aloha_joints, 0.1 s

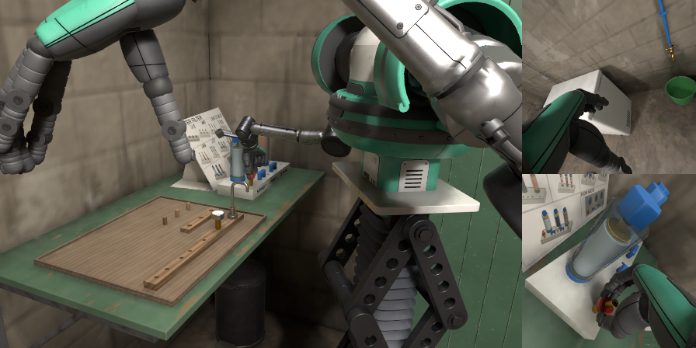R joints -16 34 38 86 1 -86 77, 209 -692 84, -2 3 -100, -34 -94 -2, 21, tips 16 26 124, 24 62 125, 6 63 125, -10 43 56, -22 42 51. L joints 21 70 16 111 72 -96 15, 418 426 462, 0 0 -100, -100 0 0, 96, tips 15 12 123, 21 -106 124, 4 -106 125, -13 -107 122, -28 -104 102. Torso joints 432. Base. Camera 332 749 542, -11 -95 -30, -99 11 1
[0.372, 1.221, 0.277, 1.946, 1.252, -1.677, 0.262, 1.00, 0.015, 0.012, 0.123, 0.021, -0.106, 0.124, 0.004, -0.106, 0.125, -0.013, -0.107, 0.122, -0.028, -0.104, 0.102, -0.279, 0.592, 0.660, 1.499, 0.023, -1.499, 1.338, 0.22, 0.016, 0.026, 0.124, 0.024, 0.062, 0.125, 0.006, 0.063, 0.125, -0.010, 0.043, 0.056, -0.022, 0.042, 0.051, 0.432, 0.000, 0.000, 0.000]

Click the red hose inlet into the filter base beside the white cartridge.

[0.375, 1.223, 0.274, 1.946, 1.252, -1.676, 0.263, 1.00, 0.015, 0.012, 0.123, 0.021, -0.106, 0.124, 0.004, -0.106, 0.125, -0.013, -0.107, 0.122, -0.028, -0.104, 0.102, -0.278, 0.592, 0.658, 1.495, 0.022, -1.496, 1.339, 0.07, 0.018, 0.051, 0.115, 0.022, 0.049, 0.122, 0.006, 0.051, 0.119, -0.010, 0.042, 0.056, -0.021, 0.042, 0.051, 0.432, 0.000, 0.000, 0.000]
